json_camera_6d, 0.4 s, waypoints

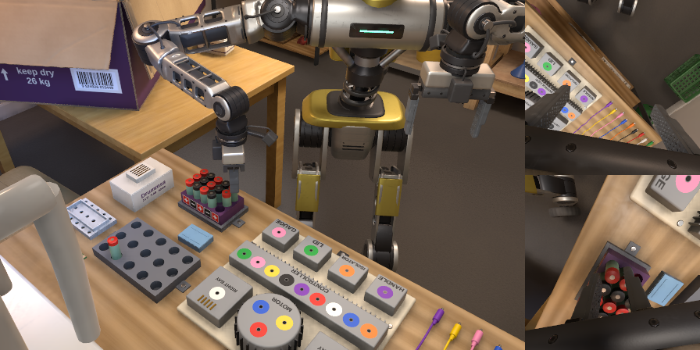R -66 18 1118, 0 79 62, 8 61 -79, 30. L 331 -86 885, -1 79 62, 100 5 -5, 110. Base. Camera 797, 1 -79 -62
{"right": {"position": [-0.066, 0.018, 1.118], "rotation": [0.996, -0.049, 0.069, 0.085, 0.613, -0.785], "gripper": 0.030}, "left": {"position": [0.331, -0.086, 0.885], "rotation": [0.073, -0.614, 0.786, 0.997, 0.052, -0.053], "gripper": 0.110}, "base": [0.000, 0.000, 0.000]}

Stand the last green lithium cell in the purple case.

{"right": {"position": [-0.129, 0.024, 1.067], "rotation": [0.994, 0.073, -0.086, -0.113, 0.611, -0.784], "gripper": 0.034}, "left": {"position": [0.331, -0.086, 0.885], "rotation": [0.074, -0.614, 0.786, 0.997, 0.051, -0.053], "gripper": 0.110}, "base": [0.000, 0.000, 0.000]}
